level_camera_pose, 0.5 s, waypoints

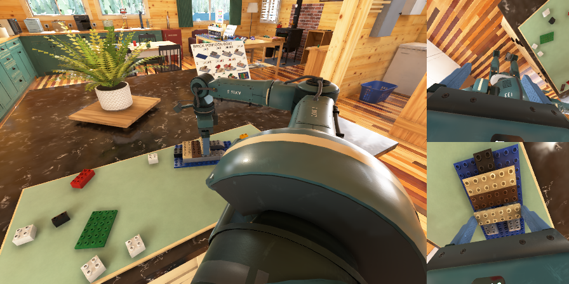R -31 395 561, 0 100 0, -13 0 99, 95. L -326 -29 -110, 0 100 0, 44 0 90, 110. Base. Head -64 35. Camera 458, 0 57 82, 100 0 0
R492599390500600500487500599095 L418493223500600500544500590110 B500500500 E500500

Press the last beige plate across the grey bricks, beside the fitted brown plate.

R492602390500600500488500599085 L418493222
